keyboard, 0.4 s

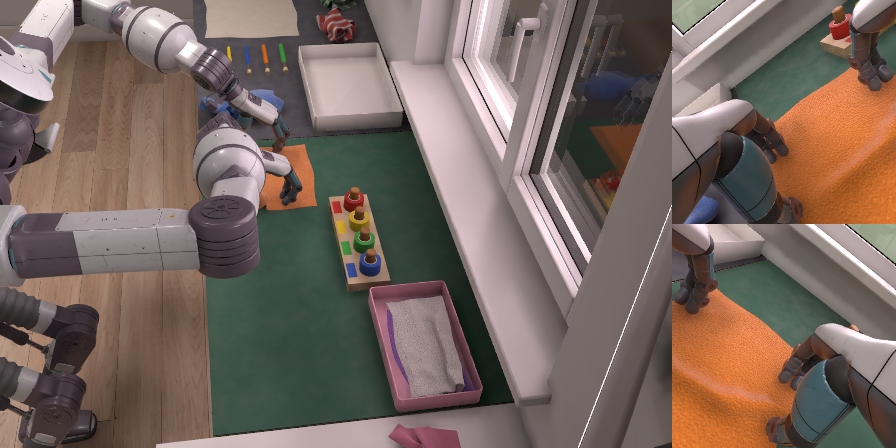R -108 1265 1416, -2 100 0, 96 2 27, 49, tips 22 23 153, 30 93 155, 6 93 154. L -146 1264 1612, -1 100 -1, -100 -1 -7, 60, tips 21 -18 153, 30 -98 154, 6 -98 154. Base. Camera 1287, 3 69 72, 100 -4 0

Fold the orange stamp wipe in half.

R> f2 L> f2 x1
